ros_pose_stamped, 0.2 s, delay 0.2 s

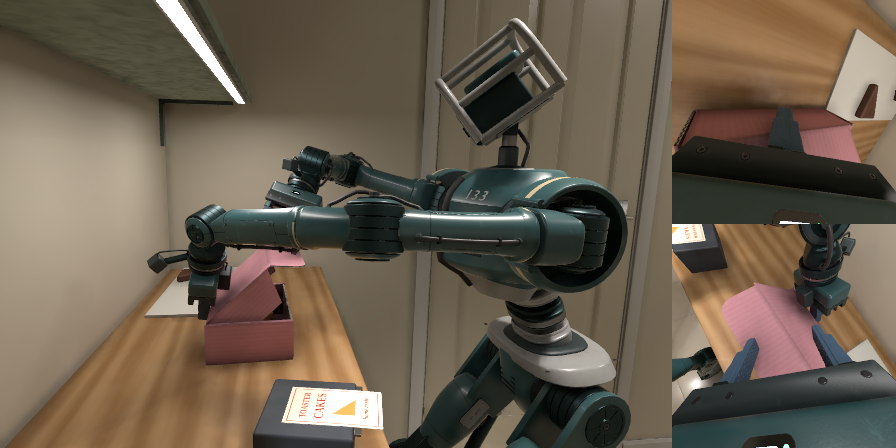R 491 -55 1050, 43 50 -76, 90 -34 28, 75. L 632 -31 912, 12 -43 -90, -3 -90 43, 0. Base. Camera 510 817 1224, -16 -97 -16, -99 16 2
right_pose: {position: {x: 0.4909, y: -0.0546, z: 1.0499}, orientation: {x: -0.745, y: -0.568, z: -0.342, w: 0.074}}
right_gripper: {position: 0.0750}
left_pose: {position: {x: 0.6319, y: -0.0311, z: 0.9123}, orientation: {x: 0.974, y: 0.000, z: 0.061, w: 0.218}}
left_gripper: {position: 0.0000}
base: {forward: 0.0000, left: 0.0000, turn_left: 0.000}

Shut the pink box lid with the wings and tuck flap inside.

right_pose: {position: {x: 0.4939, y: -0.0546, z: 1.0350}, orientation: {x: -0.745, y: -0.568, z: -0.343, w: 0.073}}
base: {forward: -0.0001, left: 0.0000, turn_left: 0.000}
